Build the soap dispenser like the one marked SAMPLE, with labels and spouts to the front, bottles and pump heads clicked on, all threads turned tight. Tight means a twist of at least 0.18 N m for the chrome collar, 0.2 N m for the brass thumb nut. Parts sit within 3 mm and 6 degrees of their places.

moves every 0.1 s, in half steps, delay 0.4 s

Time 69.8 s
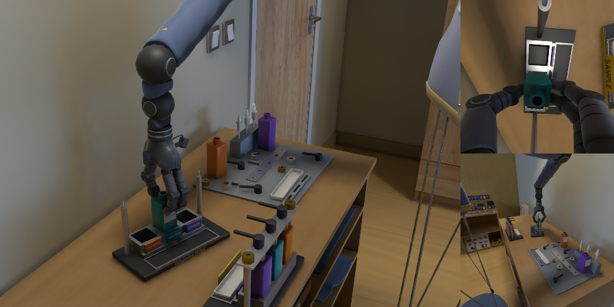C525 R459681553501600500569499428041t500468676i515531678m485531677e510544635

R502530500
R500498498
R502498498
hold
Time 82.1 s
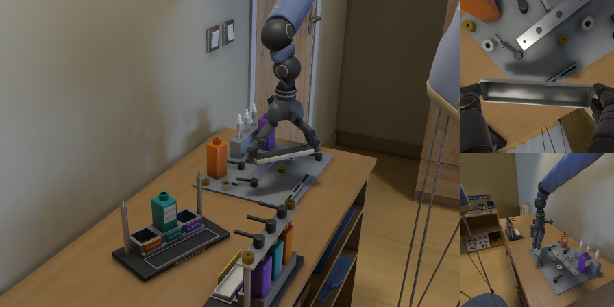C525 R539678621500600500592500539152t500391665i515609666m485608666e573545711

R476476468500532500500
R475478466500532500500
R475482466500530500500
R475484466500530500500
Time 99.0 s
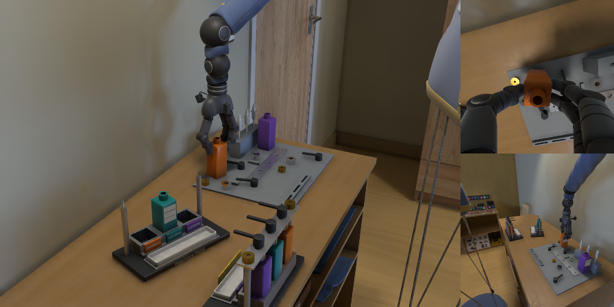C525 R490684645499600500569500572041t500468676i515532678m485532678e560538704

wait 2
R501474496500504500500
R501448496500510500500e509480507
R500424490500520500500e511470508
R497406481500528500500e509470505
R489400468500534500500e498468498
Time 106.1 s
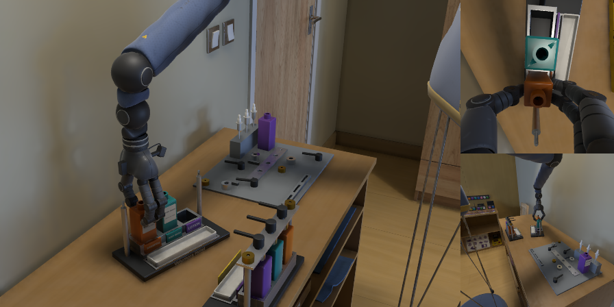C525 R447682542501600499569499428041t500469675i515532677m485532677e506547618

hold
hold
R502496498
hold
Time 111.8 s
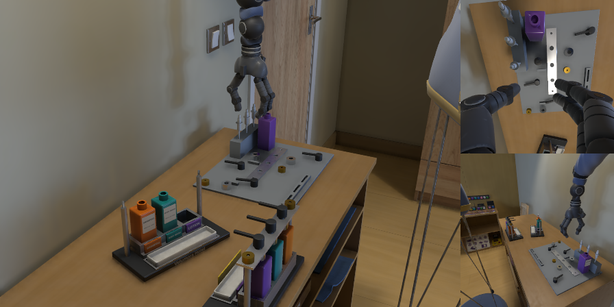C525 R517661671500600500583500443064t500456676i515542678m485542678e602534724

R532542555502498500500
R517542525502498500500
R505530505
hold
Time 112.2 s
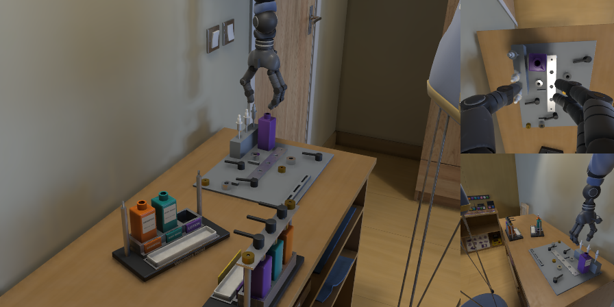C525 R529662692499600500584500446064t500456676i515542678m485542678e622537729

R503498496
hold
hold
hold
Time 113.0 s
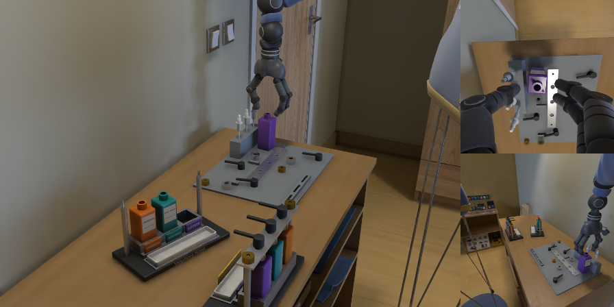C525 R533671700500600501585501447064t500456676i515542678m485542678e626538729

hold
hold
hold
hold
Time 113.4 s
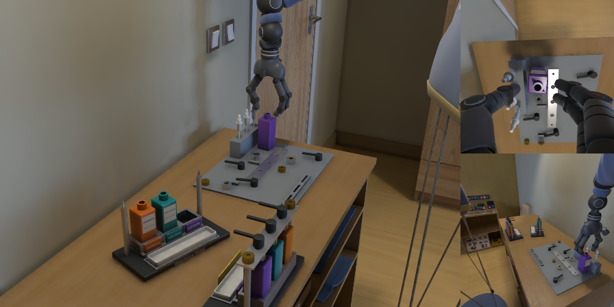C525 R533671700500600501585501447064t500456676i515542678m485542678e626538729

hold
R502496498
hold
hold
hold
hold
R504496499
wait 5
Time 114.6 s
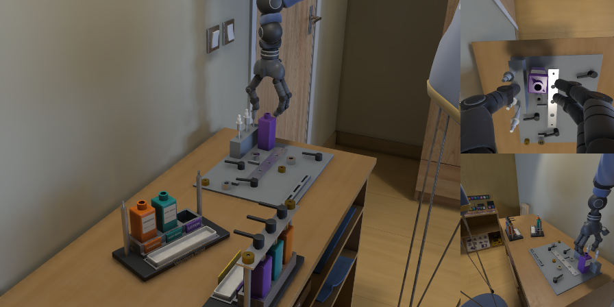C525 R533671700500600501585501447064t500456676i515542678m485542678e626538729

hold
R502482498500498500500
R502472498500494500500
R503476496500476500500e508506501
R503484496500456500500
R500486498500442500500
R500486498500434500500
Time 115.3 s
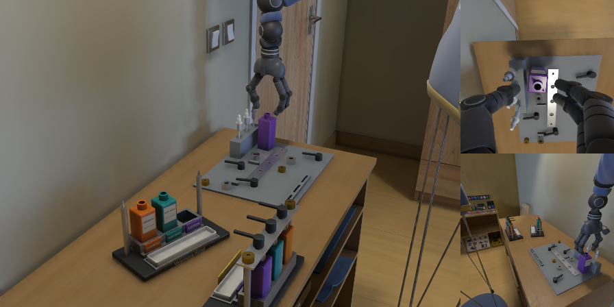C525 R533669700499600501586501448064t500456676i515542678m485542678e626538730

R503488496500432498500
R503490496500430500500
R501498496500430500500
R503506496500432500500
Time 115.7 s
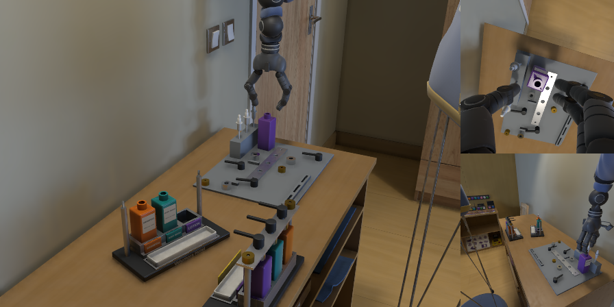C525 R533666699499600500598501482064t500456676i515542678m485542678e628539730

R501508496500430500500
R502508498500430500500
R502506498500434500500
R502506498500442500500
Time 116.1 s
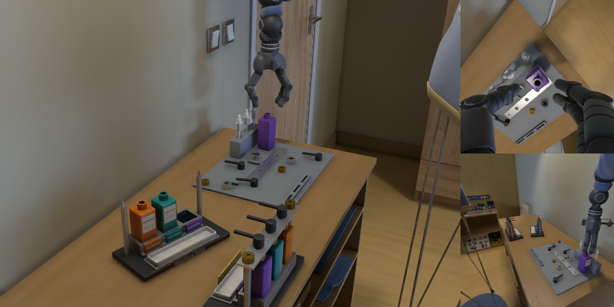C525 R533666699500600500594500535064t500456676i515542678m485542678e628538730

R502508498500458500500
R503508496500476502500
R503506496
R502502498500498500500
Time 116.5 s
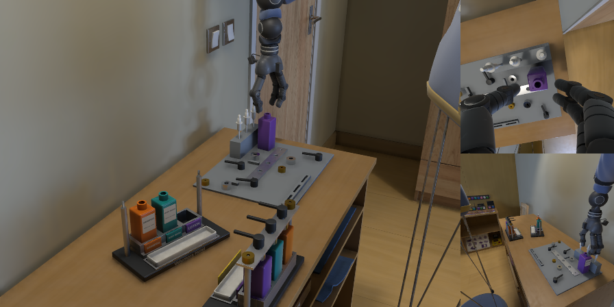C525 R533668699500600500564500576064t500456676i515542678m485542678e627539730

R502498498
hold
hold
R502512498
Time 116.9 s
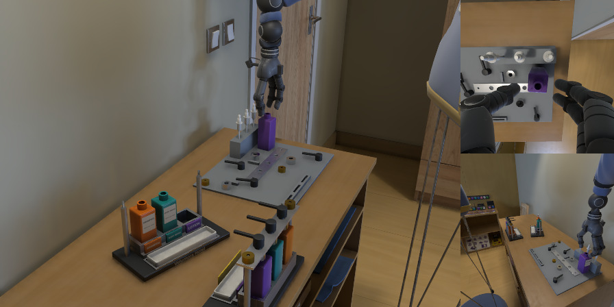C525 R533670699500600500551500586064t500456676i515542678m485542678e626539730

R502530498500502500500
R502542498
R502544498502502500500
R502538498502502502500
R502526498500502502500
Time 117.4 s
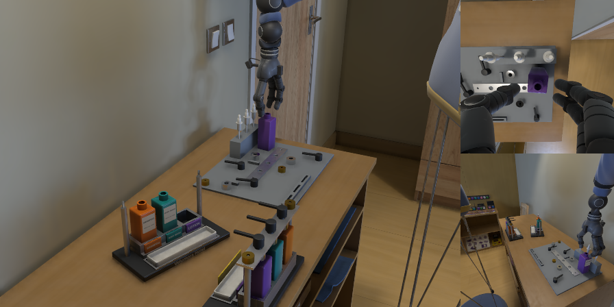C525 R533672699500600500551500586064t500456676i515542678m485542678e625539729

R504512499
hold
hold
Rt500504500i500496500m500496500
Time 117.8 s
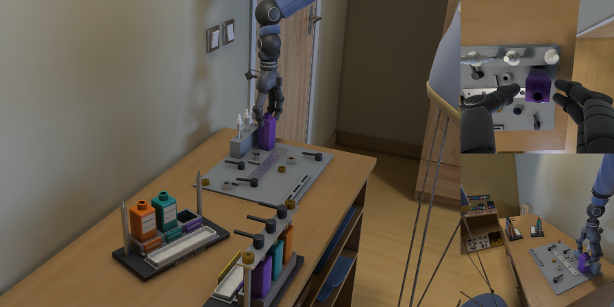C525 R533682699500600500553500585064t500456676i515542678m485542678e621540729

Rt500505500i500495500m500495500
Rt500505500m500495500
Rt500505500i500495500m500495500
Rt500505500i500495500m500495500
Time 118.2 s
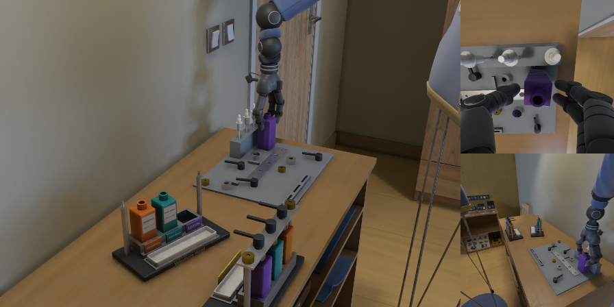C525 R533684699500600500553500585064t500456676i515542678m485542678e621541729

Rt500505500i500495500m500495500
Rt500505500i500495500m500495500
Rt500505500i500495500m500495500
Rt500505499i500496499m500496499
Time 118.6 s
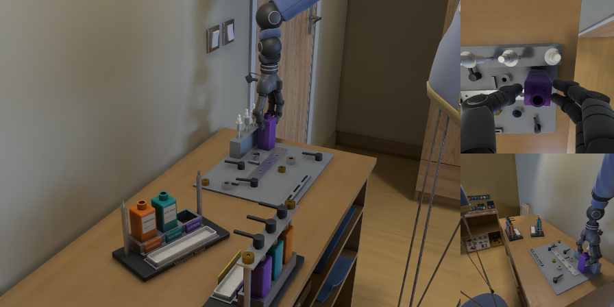C525 R533684699500600500553500585054t500461677i515537678m485537678e621541729

Rt500518494i500487496m500486496
Rt500530488i500478493m500477492
Rt500533486i500475492m500474491
Rt500533487i500474492m500473492
Rm500473491
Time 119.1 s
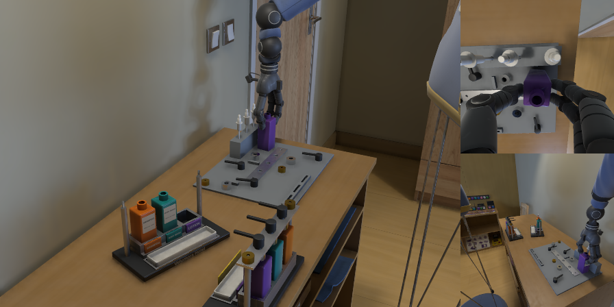C525 R533684699500600500553500585045t500466677i515533678m485533678e621541729

hold
hold
R502474498500504500500
R503450496500508500500
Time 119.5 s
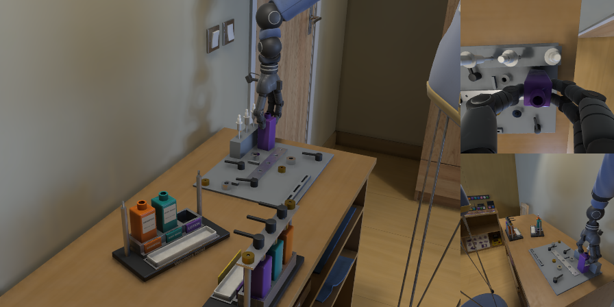C525 R533684699500600500553500585041t500468676i515532678m485532678e621541729

R500424490500516500500
R494404483500524500500
R491396476500530500500
R485398465500530498500
R479406450500530498500
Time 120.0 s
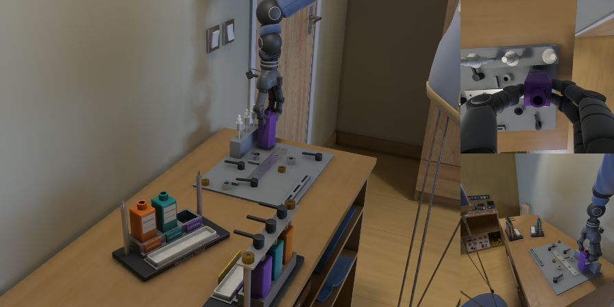C525 R533679699500600500556500583041t500468676i515532678m485532678e623540729

R473414439500530498500
R470424429500530498500
R466432418500530498500
R465446412500530498500
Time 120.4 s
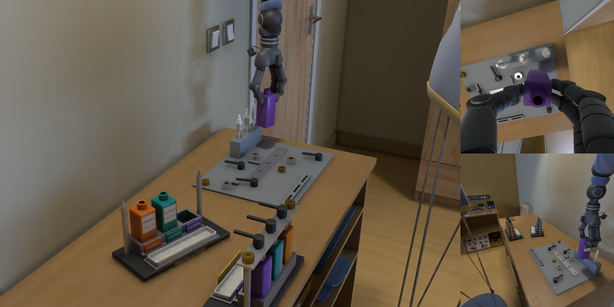C525 R531658694499600500571501570041t500468676i515532678m485532678e627538730

R461456409498530498500
R459466407498528500500
R460474405500528500500
R460480403500530500500
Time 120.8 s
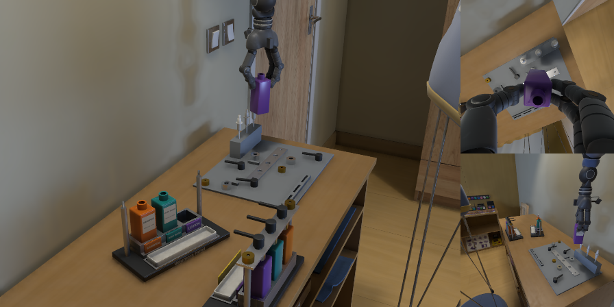C525 R524641680499600501586500552041t500468676i515532678m485532678e617536728

R460484401500530500500
R460492401500530498500e403432457
R460494403498528500500e400388440
R454494392500534500500e393390433
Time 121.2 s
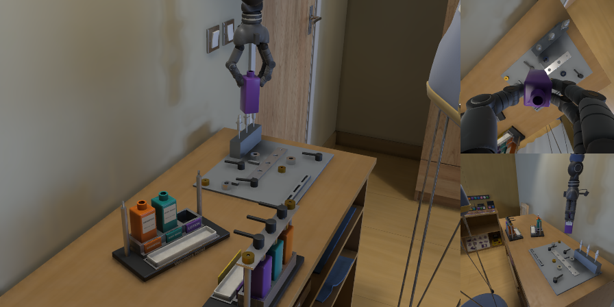C525 R515634660500600500595500531041t500468676i515532678m485532678e599535723

R447492379500540500500e381414419
R445490379500538500500e391446421
R455496392500532500500e411482432
R460498405500530502500e426498440
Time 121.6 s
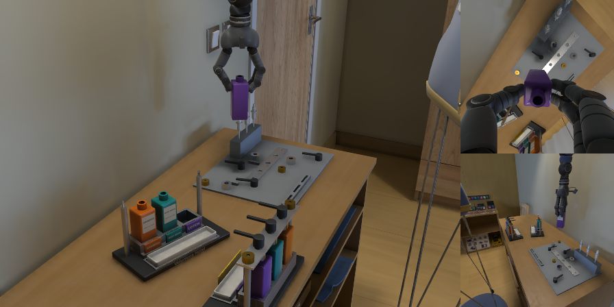C525 R506633641500600500599500513041t500468676i515532678m485532678e580526715

R461496407498530502500e429502437
R462496405498530500500e429500431
R460496401500530500500
R458498401500528502500e433488419
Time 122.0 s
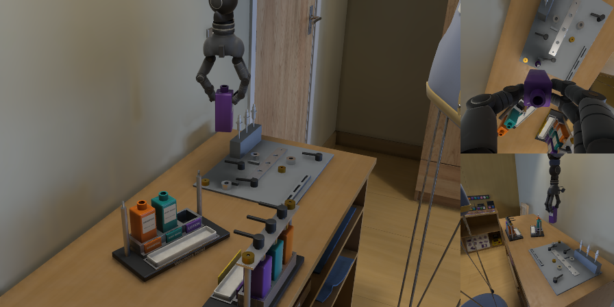C525 R495632617501600501599499486041t500468676i515532678m485532678e556513698

R458500403500528502500e439474418
R460506405500528500500e441492418
R461518409500530500500e445516423
R465542420500530502500e450536430
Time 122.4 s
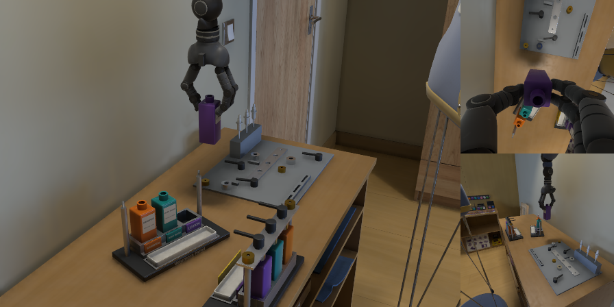C525 R486632596501600501593499463041t500468676i515532678m485532678e539512681

R473562435500528502500e458548441
R484582459498524502500e470560459
R495596481498520502500
R501600494
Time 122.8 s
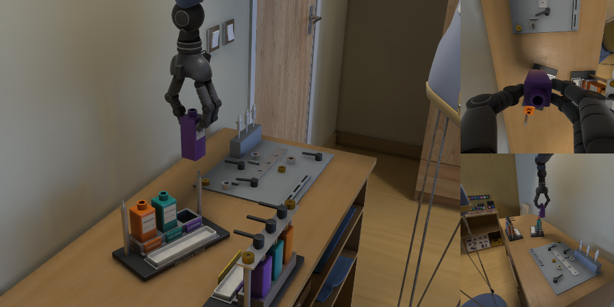C525 R476635575501600501582499443041t500468676i515532678m485532678e525510661

R504594499500502502500
R504574501e496566499
R504548501
R502522500
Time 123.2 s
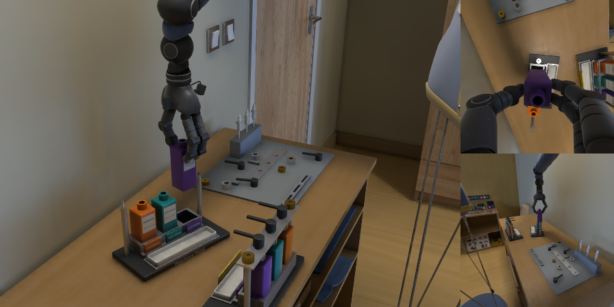C525 R471653565502600500570499428041t500468676i515532678m485532678e517521651

R502504498
hold
hold
hold
